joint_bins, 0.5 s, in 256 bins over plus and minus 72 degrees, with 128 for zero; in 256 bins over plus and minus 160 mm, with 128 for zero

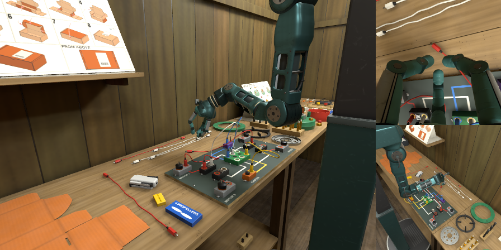R joints 17 -6 113 51 -70 114, 458 10 102, 35 16 -92, -65 -67 -37, 17, tips 0 -17 153, 14 8 152, -15 9 152. Torso joints 735. Base. Camera -172 689 396, 69 -68 -27, -71 -71 -3

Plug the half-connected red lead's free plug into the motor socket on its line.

128 132 115 128 130 129 31 128 128 128 128 128 128 128 128 128 128 128 128 128
